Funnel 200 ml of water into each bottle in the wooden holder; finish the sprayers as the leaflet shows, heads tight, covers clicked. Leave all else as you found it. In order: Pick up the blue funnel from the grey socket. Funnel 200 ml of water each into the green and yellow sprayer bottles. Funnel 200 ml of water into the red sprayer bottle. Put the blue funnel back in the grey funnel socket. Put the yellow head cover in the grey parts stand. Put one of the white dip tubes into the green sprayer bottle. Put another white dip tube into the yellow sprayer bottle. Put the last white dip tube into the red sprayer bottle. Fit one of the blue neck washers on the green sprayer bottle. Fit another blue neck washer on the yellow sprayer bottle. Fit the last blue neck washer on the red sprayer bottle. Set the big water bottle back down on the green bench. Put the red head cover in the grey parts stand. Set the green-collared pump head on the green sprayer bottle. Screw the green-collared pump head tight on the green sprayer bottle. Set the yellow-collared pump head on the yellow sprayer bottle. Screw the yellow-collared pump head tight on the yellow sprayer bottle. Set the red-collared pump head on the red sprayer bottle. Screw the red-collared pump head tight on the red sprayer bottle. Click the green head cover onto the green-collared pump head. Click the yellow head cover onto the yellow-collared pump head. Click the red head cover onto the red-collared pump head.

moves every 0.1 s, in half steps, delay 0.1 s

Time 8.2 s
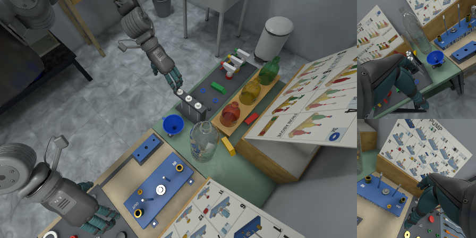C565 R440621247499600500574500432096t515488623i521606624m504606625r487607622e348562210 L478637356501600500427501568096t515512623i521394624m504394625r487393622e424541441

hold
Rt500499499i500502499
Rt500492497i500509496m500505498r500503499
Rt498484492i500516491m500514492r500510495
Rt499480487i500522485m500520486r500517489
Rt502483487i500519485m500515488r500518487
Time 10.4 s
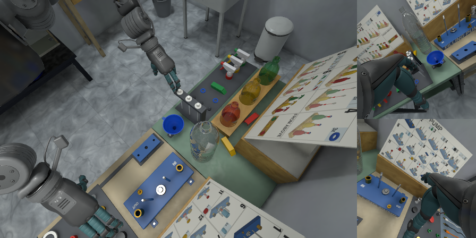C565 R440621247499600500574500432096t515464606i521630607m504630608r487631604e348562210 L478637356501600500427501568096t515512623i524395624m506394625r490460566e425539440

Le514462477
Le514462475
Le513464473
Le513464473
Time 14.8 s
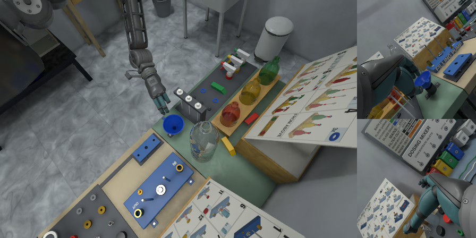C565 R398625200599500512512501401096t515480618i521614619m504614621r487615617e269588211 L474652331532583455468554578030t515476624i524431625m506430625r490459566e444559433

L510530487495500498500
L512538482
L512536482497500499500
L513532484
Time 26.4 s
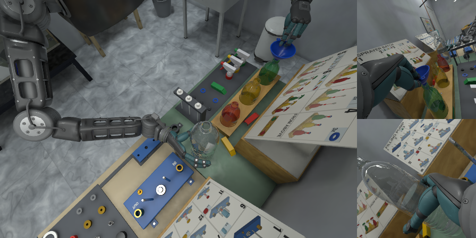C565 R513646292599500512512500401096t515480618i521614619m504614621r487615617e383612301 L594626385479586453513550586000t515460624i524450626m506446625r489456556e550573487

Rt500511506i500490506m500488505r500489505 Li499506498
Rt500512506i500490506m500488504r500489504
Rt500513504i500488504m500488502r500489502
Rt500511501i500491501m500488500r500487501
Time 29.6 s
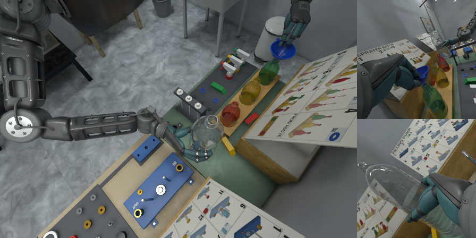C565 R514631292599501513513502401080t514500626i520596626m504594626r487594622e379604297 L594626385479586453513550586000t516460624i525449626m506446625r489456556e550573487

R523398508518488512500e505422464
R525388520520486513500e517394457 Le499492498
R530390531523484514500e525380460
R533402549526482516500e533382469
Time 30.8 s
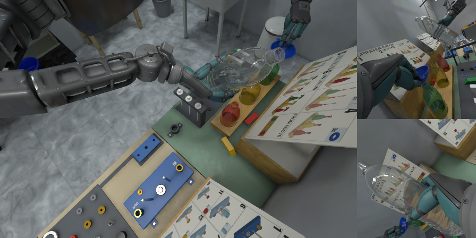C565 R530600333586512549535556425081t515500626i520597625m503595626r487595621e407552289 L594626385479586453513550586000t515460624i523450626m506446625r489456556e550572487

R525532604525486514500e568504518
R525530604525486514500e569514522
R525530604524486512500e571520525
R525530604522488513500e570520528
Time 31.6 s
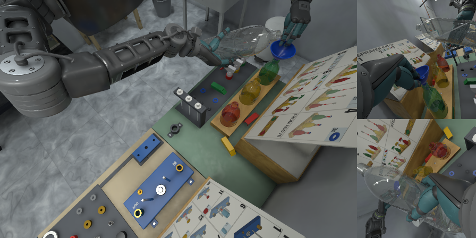C565 R539613377574505567536581454080t515501626i521597625m503596626r487596621e435562300 L594626385479586453513550586000t515460624i523450626m506446625r489456556e550572487

R525530604522488513500e562530546
R526530597522488513500e559524550
R528530586523490514500e556520553
R531524561519492516500e547502548
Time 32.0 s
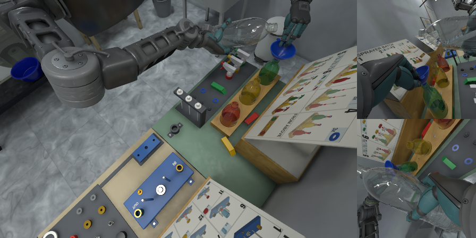C565 R543620398568500573532590470080t514501626i521597625m503596626r487597621e447569310 L594626385479586453513550586000t515460624i523450626m506446625r489456556e550572487

R536518535517496515500m500495500r499491502e541484544
R538514513513498516500
R532508504510498515500
R522500500506500510500r500492501
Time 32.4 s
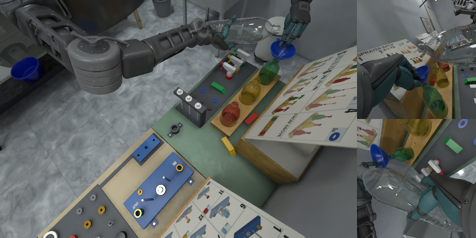C565 R550624405566498575524595481080t514501626i521597625m503596626r487597622e454565318 L594626385479586453513550586000t515460624i523450626m506446625r489456556e550572487

hold
hold
Li499505498
hold
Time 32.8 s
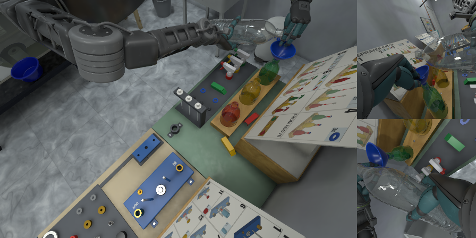C565 R552625405566499575522596483080t515502626i521597625m503596626r487598622e455564319 L594626385479586453513550586000t515460624i523450626m506446625r489456556e550572487

hold
hold
R501498502
hold
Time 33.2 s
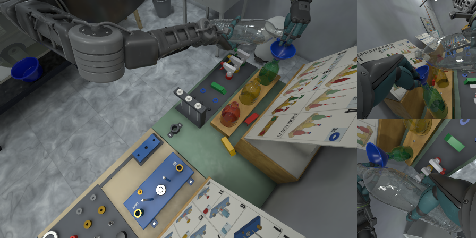C565 R552625405566499575522596483080t515502626i521597625m503596626r487598622e455564319 L594626385479586453513550586000t515460624i524450626m506446625r489456556e550572487

hold
hold
R496496495504496505500
R494496490504492505500
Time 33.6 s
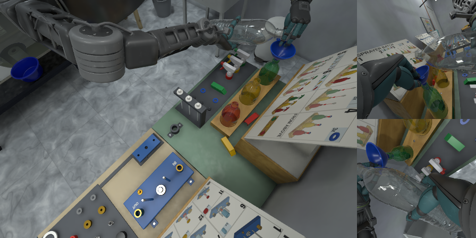C565 R552625405566499575522596483080t515502626i521597625m503596626r487598622e455563319 L594626385479586453513550586000t515460624i524450626m506446625r489456556e550573487

R494496485504492505500t504512501m500494500
R497496486502492506500
R496496489502490506500
R495496487502490506500
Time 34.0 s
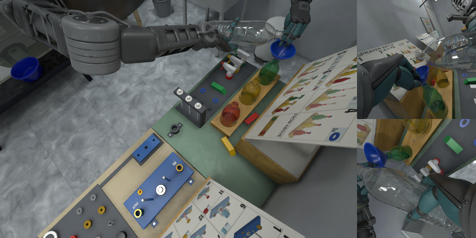C565 R551625403561499579520597486080t515502626i521597625m504596626r487598622e455554321 L594626385479586453513550586000t515460624i524450626m506446625r489456556e550572487

R494496485503490507500
R494496485503490507500
R495496487504492505500
R494498485504492505500e500484504
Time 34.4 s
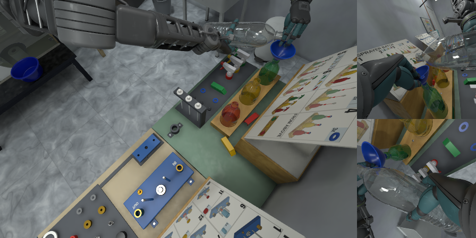C565 R549625400556499583518598489080t515501626i521597625m504596626r487598622e456546325 L594626385479586453513550586000t515460624i524450626m506446625r489456556e550572487

R494496485502492506500e500484506
R497496486500492506500e503480512
R498496494501494504500e503484512
Re503492507
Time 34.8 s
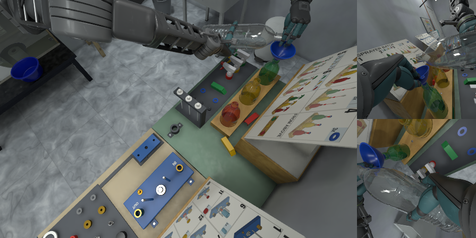C565 R548625397551499586517598491080t515502626i521597625m504596626r487598622e456544326 L594626385479586453513550586000t515460624i524450626m506446625r489456556e550572487

Re502494506
R502496499
hold
hold
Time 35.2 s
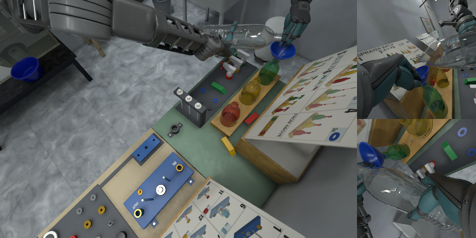C565 R548625397551499586517598491080t515502626i521597625m504596626r487598622e456544326 L594626385479586453513550586000t515460624i524450626m506446625r489456556e550572487

R500496500501500504500
R500494500502500506500
R501492497502500506500
R501490497502500506500e499492503
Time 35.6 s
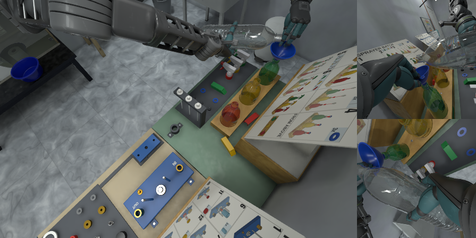C565 R547624397551499586516598492080t515502626i521597625m504596626r487598622e456544326 L594626385479586453513550586000t515460624i524450626m506446625r489456556e550572487

R499490498503500507500e498494501
R498488501503500507500e500490504
R499486503503500507500t501517501i499487502m500494499r500498500e502484510
R499486503503500507500t500518500e502484510
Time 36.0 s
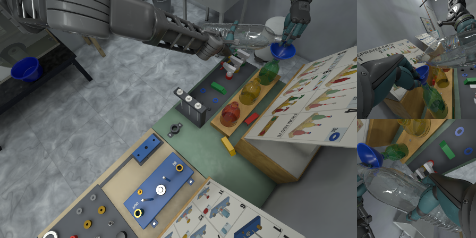C565 R547623397551499586513599493080t515502626i521597625m504596626r487597622e456543326 L594626385479586453513550586000t515460624i524450626m506446625r489456556e550572487

R500488500504500509500e499484509
R500488500503500507500e499486509
R500488500503500507500t504517500i500485501
R501488502503500507500
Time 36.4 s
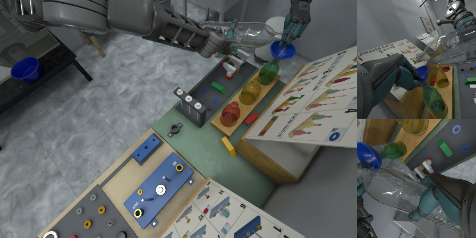C565 R547621397551500586508600496078t511504625i521598625m504597626r487600621e455540327 L594626385479586453513550586000t515460624i524450626m506446625r489456556e550572487

R500490500m500492500
R500492500501500504500t504517500i499484502m500491500e499498496
R500494500501500504500
R502494499501500504500
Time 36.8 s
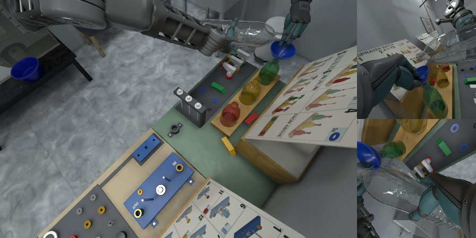C565 R547620397551500586505600497077t512505625i521597625m504597625r487600621e455539327 L594626385479586453513550586000t515460624i524450626m506446625r489456556e550572487

R502492499501500504500
R502492499501500504500e499502496
R500492500501500504500
hold
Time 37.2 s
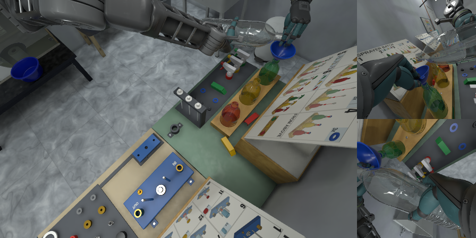C565 R547619397551500586504600498077t512505625i521598625m504597625r487600621e455539327 L594626385479586453513550586000t515460624i524450626m506446625r489456556e550572487

hold
R502496499501500504500e499502496
hold
hold
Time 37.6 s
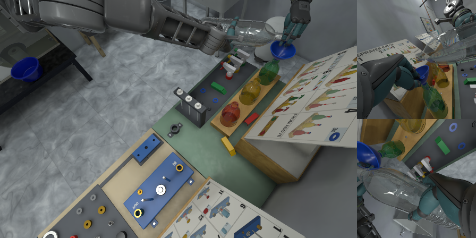C565 R547619397551500586503600498077t512505625i521598625m504597625r487600621e454540325 L594626385479586453513550586000t515460624i524450626m506446625r489456556e550572487

R501496502
hold
hold
hold
